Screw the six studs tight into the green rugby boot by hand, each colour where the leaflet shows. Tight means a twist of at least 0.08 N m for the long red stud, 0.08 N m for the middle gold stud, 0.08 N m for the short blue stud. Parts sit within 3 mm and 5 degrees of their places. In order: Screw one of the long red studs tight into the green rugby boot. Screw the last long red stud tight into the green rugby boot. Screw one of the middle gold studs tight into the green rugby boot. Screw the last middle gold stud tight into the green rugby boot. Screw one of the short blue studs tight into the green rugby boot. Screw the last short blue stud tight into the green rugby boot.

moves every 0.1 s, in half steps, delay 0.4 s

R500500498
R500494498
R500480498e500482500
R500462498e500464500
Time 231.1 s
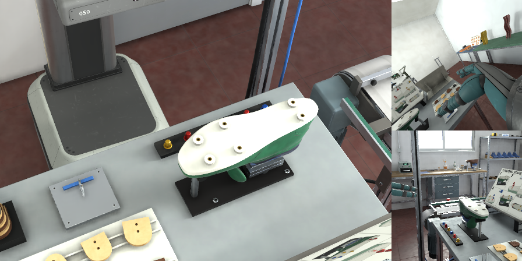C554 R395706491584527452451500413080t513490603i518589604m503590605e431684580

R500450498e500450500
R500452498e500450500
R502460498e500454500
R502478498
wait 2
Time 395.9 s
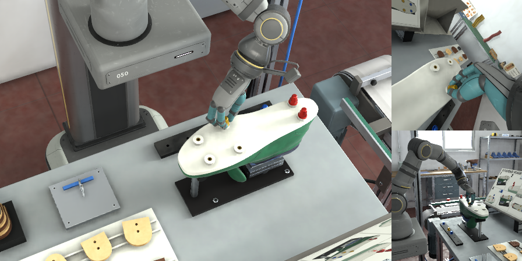C554 R525756441501600500412500452007t514528604i519546605m504549606e485684493

hold
R502500502502498500500t500507498i499497499m500492496
R502500502502496500500t500502500i499500500m500498500
R502500504500484500500t500499500i500501500m500501500
R502500502500466500500t500499500i500502500m500502500
R500500502500430500500t500498500i500502500m500502500
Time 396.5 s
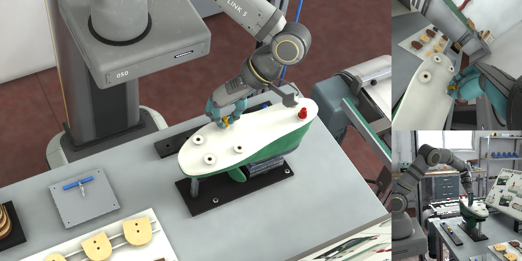C554 R525756442500600499402500482007t514528604i520546605m505549606e487687490

R500500500500398500500t500497500i500502500m500503500
R498500500500378500500t500495500i500507499m500507499
R500500500500372500500t499495500i500508499m500508499
R500498500500370500500t499498500m501504499
R498498502500374500500i500502500m501501500
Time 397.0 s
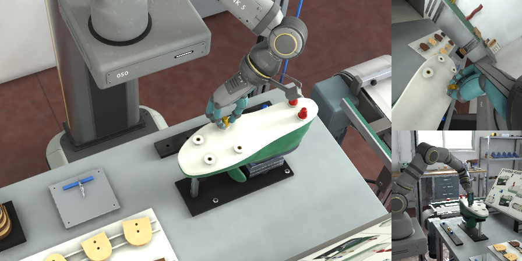C554 R525756442500600500411500454012t514526604i520550606m504551606e483681496

R498498502500390500500
R498498500500408498500
R500498496500420498500m500499500
R498498496500428498500
R498498496500432498500
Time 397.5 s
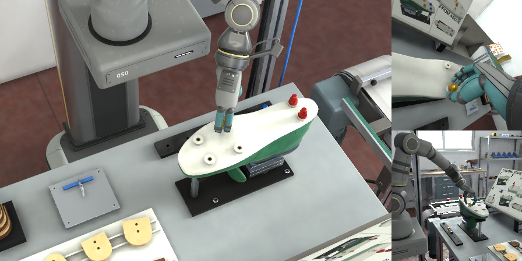C554 R525756442499600500492500400023t513522604i520557605m505557605e473673517

R498498496500436500500
R500498496500436500500
R500500498500428500500
R502500498500414498500
R502500498500402498500
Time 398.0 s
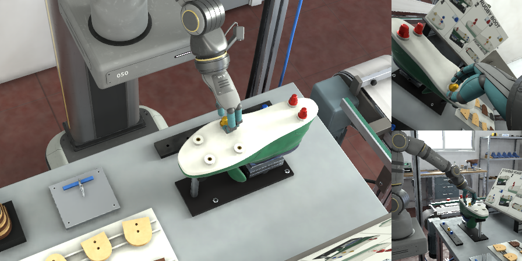C554 R525756443500600501551501414022t513522604i520557605m505556605e471672521

R500498498500388498500
R500498498500378498500
R498500498500372498500e487540393
R498500498500370498500
R496500498500370500500
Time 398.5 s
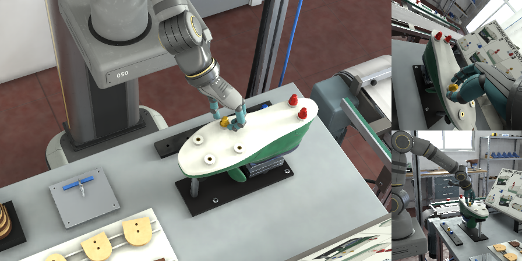C554 R525756442499600500592501462022t513522604i520557605m505556605e470674510

R498500500500370502500
R498502500500370502500
R498502498500378502500
R498500498502416502500
hold
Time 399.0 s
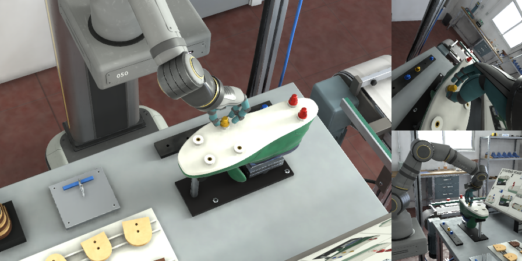C554 R525756442501600499581500558022t513522604i520557605m505556605e470685487

R498500500500490502500
R498500500
hold
Rt500501500i500498500m500498500
Rt500504500i500496500m500496500
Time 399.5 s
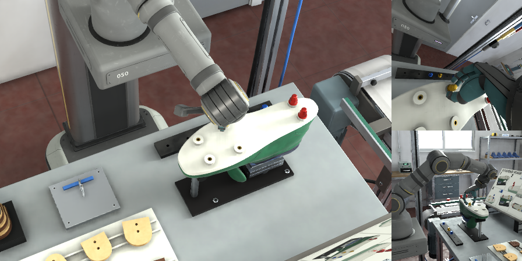C554 R525756442500600500527500596022t513522604i520557605m505556605e476694478

Rm500496500
Ri500496500m500495500
Rt500503500i500496500m500495500
Ri500496500m500495500
Rt500503500i500496500m500497500
Rt500498500i500496500m500500499
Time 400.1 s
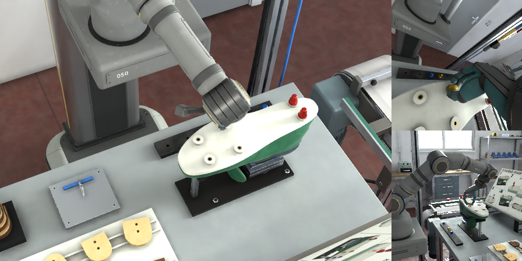C554 R525756442500600500527500596014t513525604i520553605m505552605e476694478

Ri500496500m500501499
Ri500495500
Rt500504499i499499499m500498499
Rt500509498i498498498m500495499
Rt501514497i498496498m499493498
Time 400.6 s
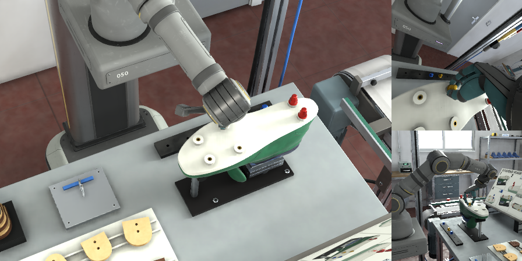C554 R525756442500600500527500596011t513525604i521547605m506550605e476694478

Rt500509498m499495498
R500500500500506500500t500507498i499496499m499494498
R500500500500542500500t500508497i499496498m500493497
R500500500500584500500t501510497i499495498
R500500500498612500500t501512497m500492497
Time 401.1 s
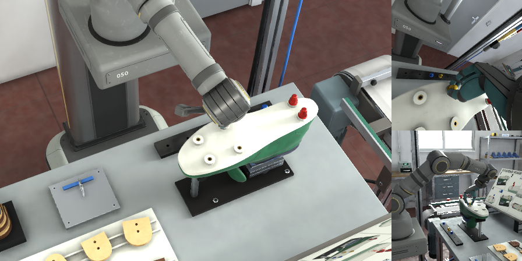C554 R525756442500600500527500596008t513528604i520547605m505550605e476694478

R500500498500620500500
R500500498500622500500t501512496
R500500498500622498500m499492496
R500500500500622500500
R500500500500622500500
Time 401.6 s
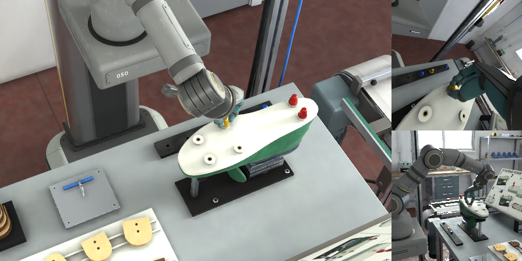C554 R525756442500600500577500564008t513527604i520546605m506550605e469685487

R500500498500622500500
R498500498500618500500
R498500500500600500500
R498500500500578500500
R498500500500566500500
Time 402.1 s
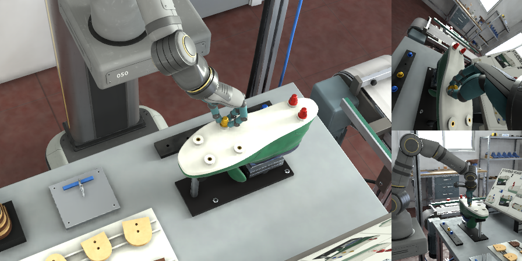C554 R526756442500600500596500471007t512528604i520546605m505550605e470674510

R498500500500562500500
R500502500500560500500t501510497m500490495
R500502500500560502500
R500500500502560502500
R500500500502568502500
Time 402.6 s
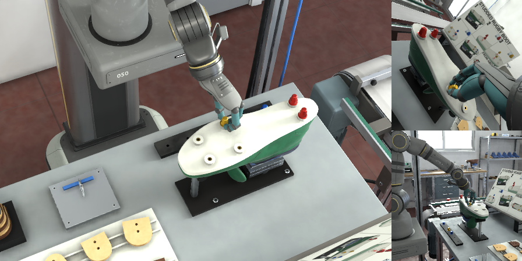C554 R526756442500600500557500418007t512529604i520547605m505551606e471672521

R498500498500588502500
R498500498500606502500
R498500498498618502500
R498500498498622502500t503509497i499496498m499488494
R498500498500622502500
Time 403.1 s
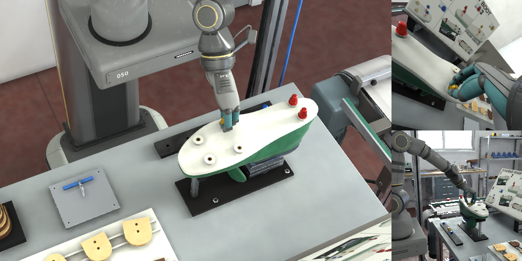C554 R526756442501600501507501400007t512529604i520547605m506552606e473673518

R498500498500622502500
R498500498500622502500e552558415
R500500500500608502500
R500500500502570502500t502511497i499497500m498489495
hold
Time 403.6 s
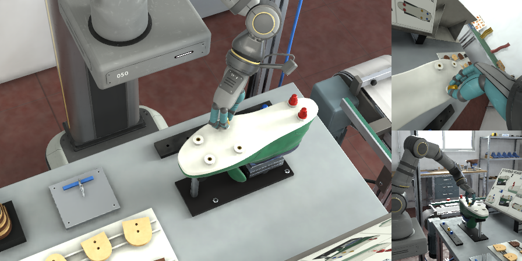C554 R525756441501600500423501436008t512528604i520546604m507551605e481680498

R500500500500508500500
hold
hold
R500500502502498500500t501507498i500498499m499493497
R500500504502494500500t500502500i500499500m500498500
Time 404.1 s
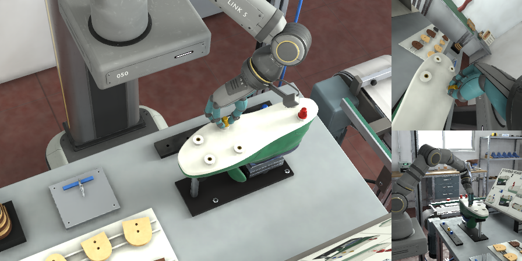C554 R525756441500600500402500482008t513528604i520546605m505550605e487687489

R500500504500484500500t500499500i500501500m500501500
R500500502500466500500t500499500i500501500m500502500
R498500500500434500500t499498500i499502500m500503500
R498500500500406500500t499497500i499502500m500503500
R498498500500388500500t499494500i500507499m500505500
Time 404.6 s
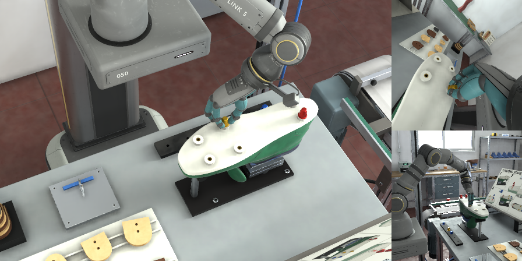C554 R525756442500600500402500478009t513527604i520548606m505551606e487686490

R498498500500382500500i500509499
R500498500500382500500t500498500m500502500
R498500500500384500500i500503500
R500500500500390500500i500499500
R498500500500396500500
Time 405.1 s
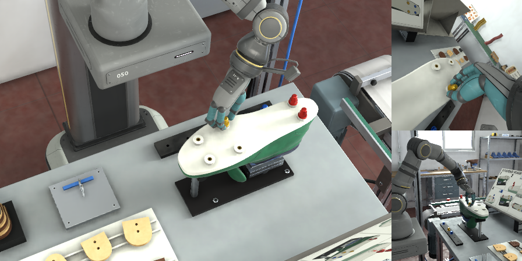C554 R525756442500600500441500420021t512522604i520555605m505556605e478677503

R500498498500408498500
R498496496500422498500
R498496494500434498500
R498498496498438498500
R498500496498436500500
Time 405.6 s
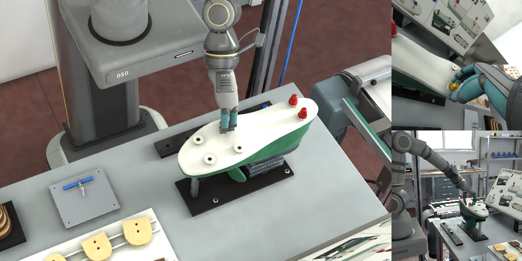C554 R525757443499600501523501403022t512522604i520557605m505557605e472672520

R500500498500432500500
R502498498500430500500
R502498498500422498500
R500498498500406498500
R500500498500390498500
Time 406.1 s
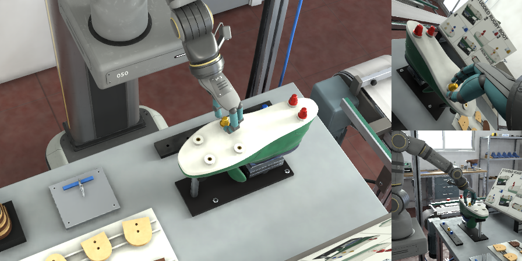C554 R525756442499600500568501427022t512522604i520557605m505557605e471672519

R500500496500382500500e484528403
R498500498500380500500
R498500498500380500500
R496500500500382500500
R498500498500382500500
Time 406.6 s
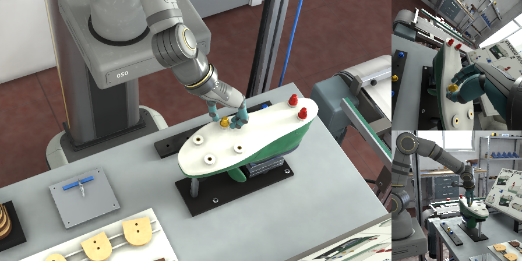C554 R525756442500600500600500494022t512522604i520557605m505556605e469675505

R498500498502382500500
R498500498502382502500
R500502500500402502500
R500500500500442502500
hold
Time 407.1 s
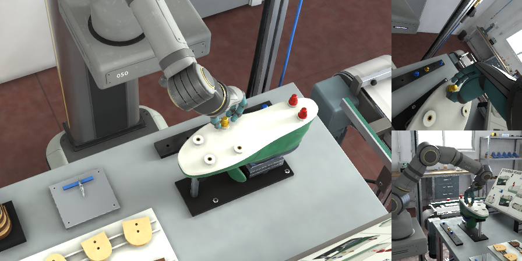C554 R525756442501600500563500578022t512522604i520557605m505556605e471688483

hold
hold
R500500500t500502500i500499500m500497500
Rt500505500i500496500m500495500
Rm500495500
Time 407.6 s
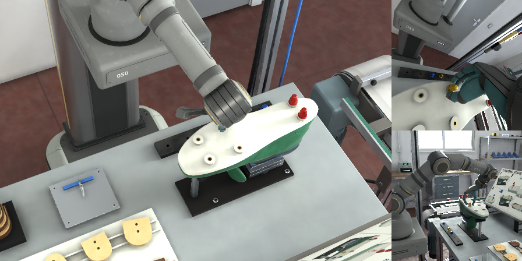C554 R525756442500600500523500597022t512522604i520557605m505556605e476695477

Rt500504500i500496500m500495500
Rt500504500i500496500m500495500
Rt501500500i500496500m500499500
Rt500499500i500496500
Ri500496500
Ri500496500
Rt500501500i500498500m500499499
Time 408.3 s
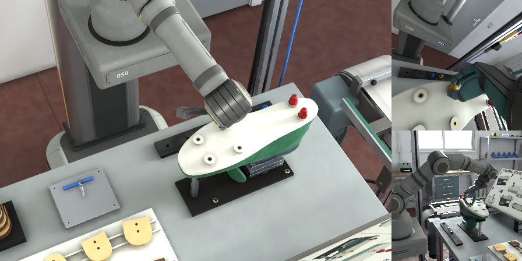C554 R525756442500600500523500597012t513526605i520551605m505550606e476695477

Rt500507498i500498499m500496498
Rt501513497i499496498m500494498
R500500498500504500500t501515495i499494497m500492497
R500500500500540500500t501513496
R500500502500582500500t501513496i499494498
R500500502498614500500m499491496
R500500500500624500500t501515495i498494498m499490496
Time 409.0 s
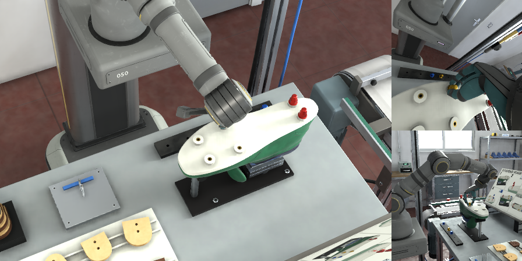C554 R525756442500600500524500597008t513528604i520547605m505550605e476695477

R500500500500628500500t502518493i498494497m499489495
R500500500500628500500t502520492i498493497
R500500500500626500500
R500500500500626500500
R500500500500622500500m499488494
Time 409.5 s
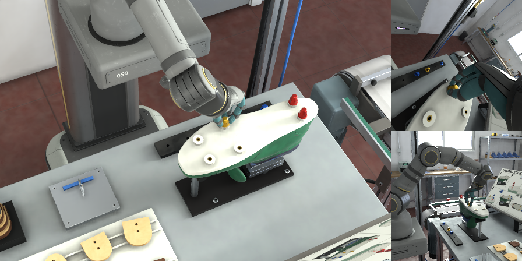C554 R525756442500600500587500549007t513528604i519546605m505550605e468682491

R500500500500618500500
R498500500500602500500
R498500500500582500500
R498500500500568500500t502518493
R500500500500562500500
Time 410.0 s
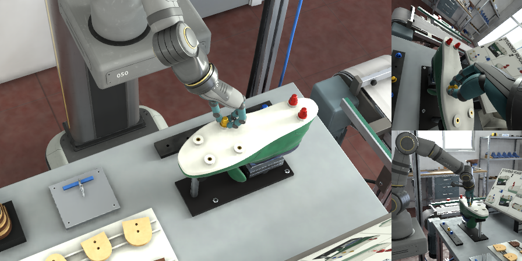C554 R525756442500600500589500454007t512529604i519546605m505551606e470673514

R500502500500562500500
R500502500502562500500
R500500500502564502500
R498500500500564502500
R500500500500580502500
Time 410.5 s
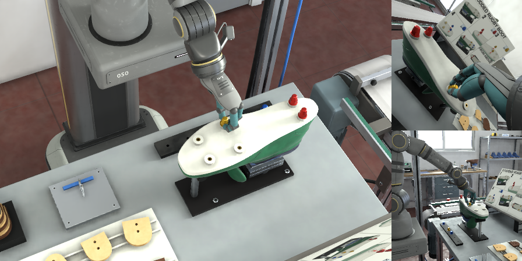C554 R526756442500600500548500412007t512529604i519547605m505551606e472672521

R498500498500602500500
R498500498500620500500
R498500498498624502500
R498500498500606502500
R498500500500578502500
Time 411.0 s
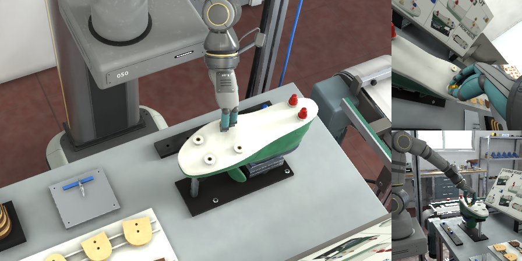C554 R526756442501600501490501400007t513529604i519547605m505551606e473673515

R498500500500556500500
R498500500500548500500t502515495i499493498
R498500500502546500500t503517494e516524465
R498500500502544500500t504518493
R498500502502544500500m499486493
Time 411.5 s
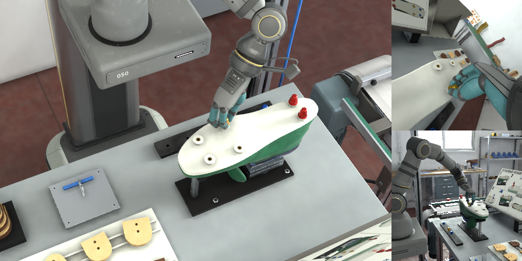C554 R526756441500600499424500435007t512529604i519546605m505551606e481680498

R498500502500544500500
R498500502500546500500
R498500502500546500500
R496500502502546500500t507518493
R498500502502544500500t508517494i499497498m499485493
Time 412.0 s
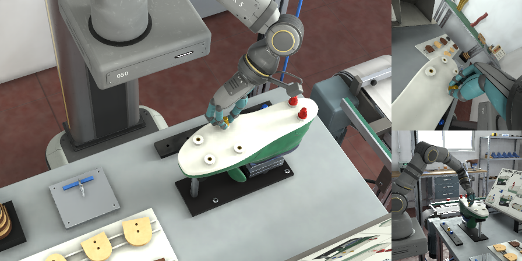C554 R525756441500600500406500465006t510529604i520544605m506551606e485685492

R498500502500544498500t508518493i499496498
R498500502500546498500t509519493
R498500500500546498500
R498500500500546500500e520516495
R498500500500534500500t511520492m496485492
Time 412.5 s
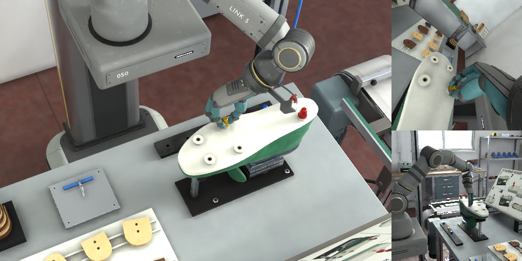C554 R525756441500600500400500500007t509528604i520545605m508551605e489690487

hold
hold
R498500500t514520492m496484492
hold
Rt512519493i499497499
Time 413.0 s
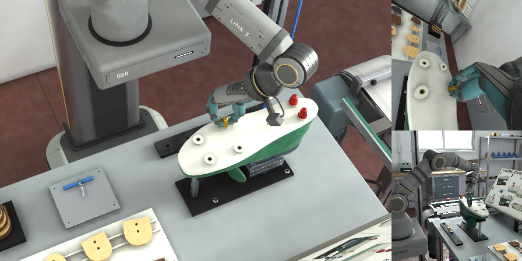C554 R525756441500600500404500529006t508528604i520544604m508551605e492693485

R500500502t506508498i499499499m499493497
R502500504500498498500t500499500i500501500m501500500e507494511
R502500506500488498500m501501500e509488519
R502500506500474500500t500498500i500502500m501502500
R500500504500442500500t500498500i500503500m501502500
R500500504500406500500t500496500i500505500m501504500
R500498504500380500500t503494500i501512500m500507499
R500498502500370500500t504496501i501513501m498505500
